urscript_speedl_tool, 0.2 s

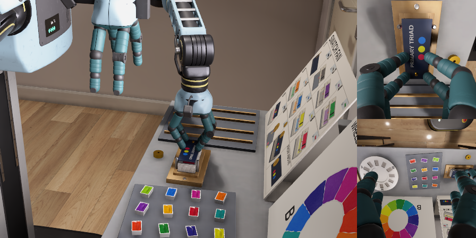R -92 291 768, 0 100 0, 16 0 99, 112, tips 19 -66 131, 19 66 131, -19 66 131, -19 -66 131. L 49 549 1003, 0 100 0, -98 0 20, 21, tips 19 19 130, 19 -18 131, -19 -18 131, -19 19 131. Base. Camera 611, 1 44 90, 100 -3 0

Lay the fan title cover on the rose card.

speedl(in_tool([0.000, 0.000, 0.000, 0.00, 0.00, 0.00]), a=5) # right
rq_move(0) # right
set_thumb([0.000, 0.000, 0.000]) # right
set_index([0.000, 0.000, 0.000]) # right
set_middle([0.000, 0.000, 0.000]) # right
set_ring([0.000, 0.000, 0.000]) # right
speedl(in_tool([0.000, -0.002, 0.009, 0.00, 0.00, 0.00]), a=5) # left
rq_move(240) # left
set_thumb([0.000, 0.000, 0.000]) # left
set_index([0.000, 0.000, 0.000]) # left
set_middle([0.000, 0.000, 0.000]) # left
set_ring([0.000, 0.000, 0.000]) # left
set_base([0.000, 0.000, 0.00])
